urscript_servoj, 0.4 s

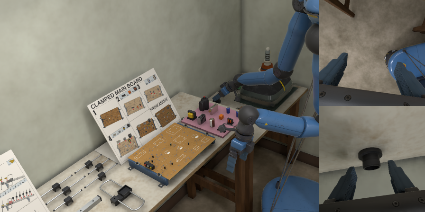R joints 40 9 60 16 -25 -21, 504 -535 45, 61 -36 -71, 50 86 0, 63. L joints 17 -14 129 0 -103 135, 362 302 226, 19 5 -98, -46 -88 -14, 94. Torso joints 662. Base. Camera 321 1402 1174, 25 -82 -51, -97 -21 -12
servoj([0.6923, 0.1537, 1.0438, 0.2739, -0.4300, -0.3682]) # right
rq_move(83) # right
servoj([0.3013, -0.2484, 2.2518, 0.0051, -1.8012, 2.3541]) # left
rq_move(0) # left
set_torso([0.662])
set_base([0.000, 0.000, 0.0000])

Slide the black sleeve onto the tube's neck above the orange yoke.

servoj([0.6902, 0.2272, 0.8917, 0.3413, -0.3578, -0.4441]) # right
servoj([0.3011, -0.2487, 2.2513, 0.0048, -1.8003, 2.3543]) # left
